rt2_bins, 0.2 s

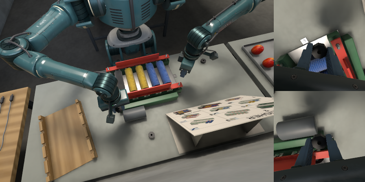R 471 -154 944, 1 0 -100, 5 -100 0, 29. L 364 196 946, -1 1 -100, 77 -64 -1, 29. Base. Camera 690 -85 1491, -46 5 -89, 23 97 -7

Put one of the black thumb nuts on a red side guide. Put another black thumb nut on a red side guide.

0 93 117 129 128 128 137 215 147 114 129 128 127 133 215 128 128 128
